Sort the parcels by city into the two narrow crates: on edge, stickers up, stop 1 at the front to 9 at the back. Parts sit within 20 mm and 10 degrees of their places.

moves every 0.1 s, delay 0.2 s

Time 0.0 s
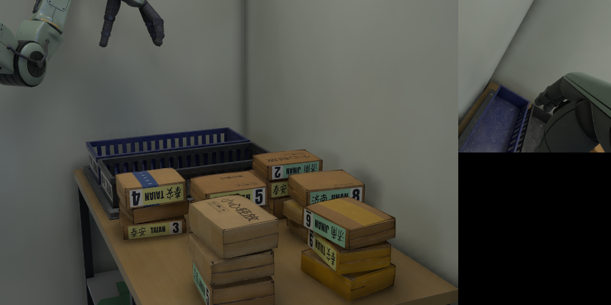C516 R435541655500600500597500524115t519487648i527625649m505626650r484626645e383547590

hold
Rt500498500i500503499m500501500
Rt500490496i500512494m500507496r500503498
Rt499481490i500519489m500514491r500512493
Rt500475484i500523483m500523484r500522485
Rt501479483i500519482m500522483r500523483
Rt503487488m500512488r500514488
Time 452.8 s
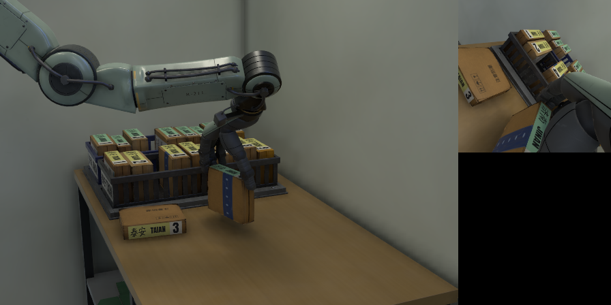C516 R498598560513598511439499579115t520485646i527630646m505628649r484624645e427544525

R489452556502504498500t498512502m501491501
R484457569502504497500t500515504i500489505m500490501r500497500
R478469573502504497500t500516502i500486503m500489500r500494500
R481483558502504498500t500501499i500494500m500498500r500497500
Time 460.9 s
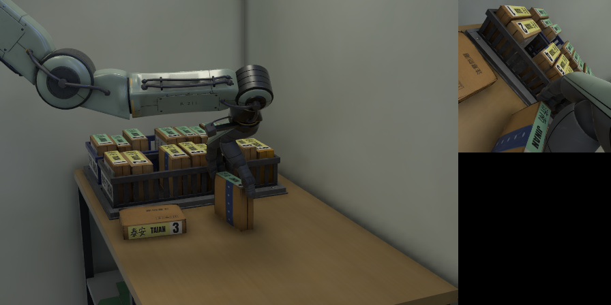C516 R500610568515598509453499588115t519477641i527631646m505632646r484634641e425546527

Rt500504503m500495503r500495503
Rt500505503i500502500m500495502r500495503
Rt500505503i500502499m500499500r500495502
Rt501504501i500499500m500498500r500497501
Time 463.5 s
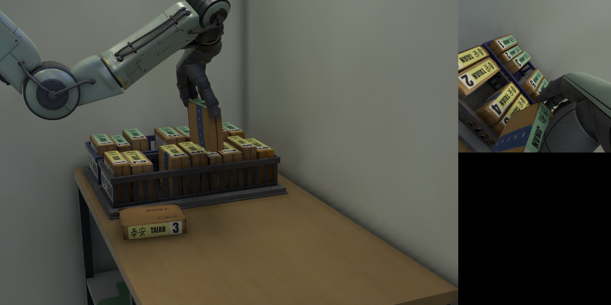C516 R479571598523597511457500590115t519486646i528629646m505628649r484625646e412554539

R466500552503502496500
R466500551503502496500t498508501m500489502
R465500551502501496500
R466500552502501496500
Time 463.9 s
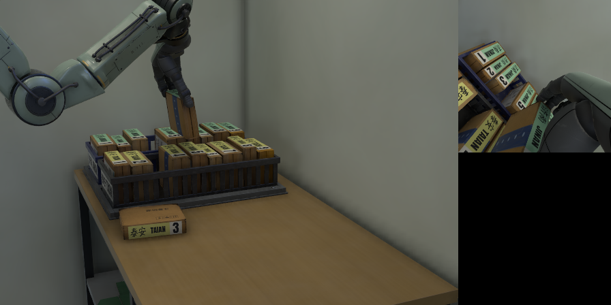C516 R464571620529595513460499592115t519487647i528630646m505629649r484625646e401558548

R466501552502502497500
R467504549502502497500
R469508546503501496500
R476511535502501497500
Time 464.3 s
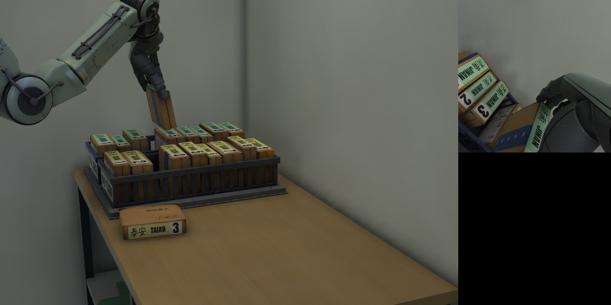C516 R447572646535593514463500593115t519487647i527630645m505629649r484625646e392560556

R485511522501501498500
R493507511
hold
R501500499501499500500
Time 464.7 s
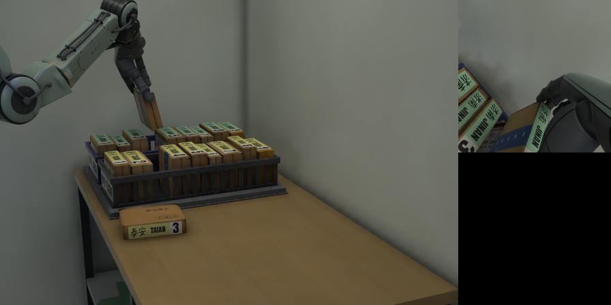C516 R441576654537592514464500593115t519487647i527630645m505629649r484625646e387560559

hold
R500499500
hold
hold
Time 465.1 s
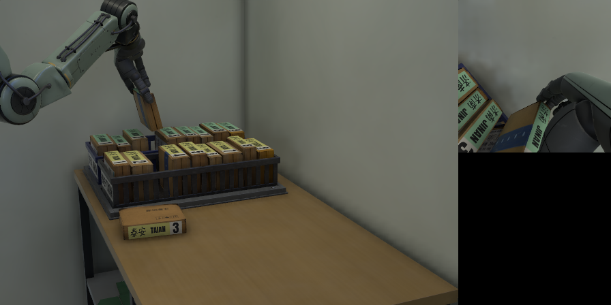C516 R441576654537592516463499593115t519487647i527630645m505629649r484625646e387560559

R500502500501501499500
R500504499502501497500
R499509499
R499512500501500499500
R499511500
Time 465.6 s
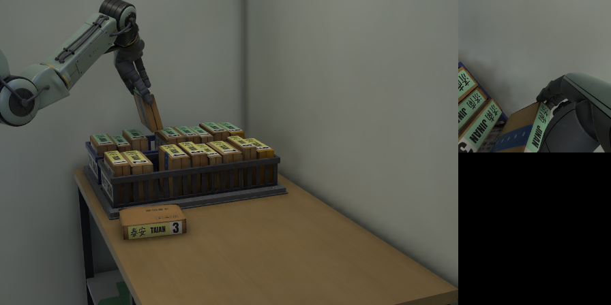C516 R441578654539590517464498593115t519487647i527630645m505629649r484625646e385562557

R499507499t498506501i500492503m500487502
R496502498
R493500498
R494499498
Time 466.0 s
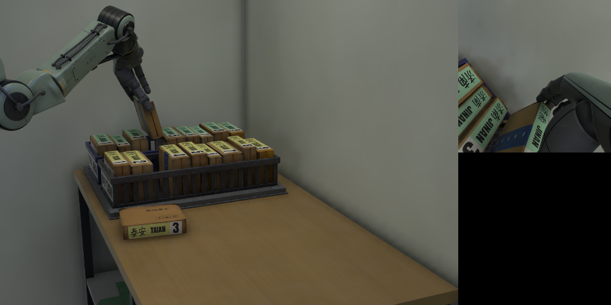C516 R441582654540590517464498593115t519487646i528630646m505628650r484625646e384563555

hold
R503501501498500504500
R507503502497500508500
R512503504496500512500
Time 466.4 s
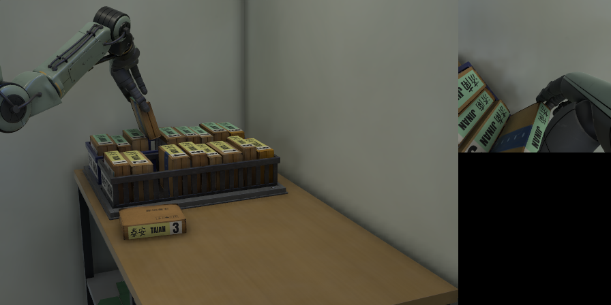C516 R439582653539590517464498593115t519486646i528629646m505628650r484625646e384563556

R513504504495500514500
R511502503496500511500
R506500502498500507500
R502499501
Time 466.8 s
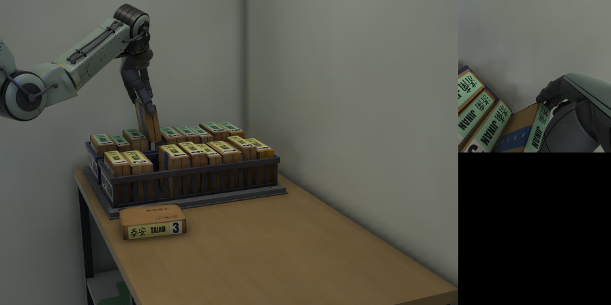C516 R443584655522597510464498593115t519486646i528629646m505628650r484625646e393556562

hold
hold
hold
R500505500
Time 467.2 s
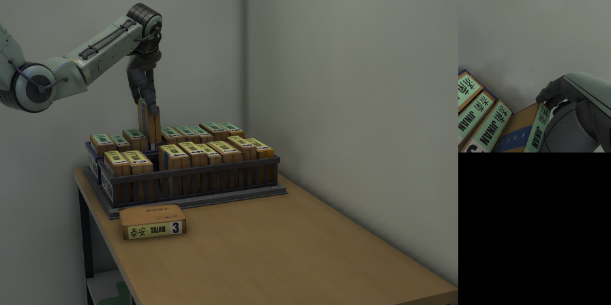C516 R444584655518598509464498593115t519486646i528629646m505628650r484625646e395555563

R500512501
R501522504
R501530506
R501534506
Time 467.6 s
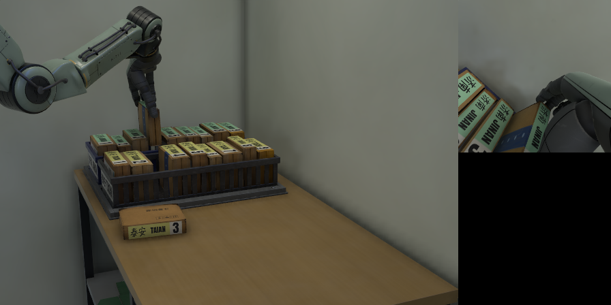C516 R444588656518598509464498593115t519486646i528629646m505627650r484625646e394556563

R501533504
R500527501
R500520500
R500512500
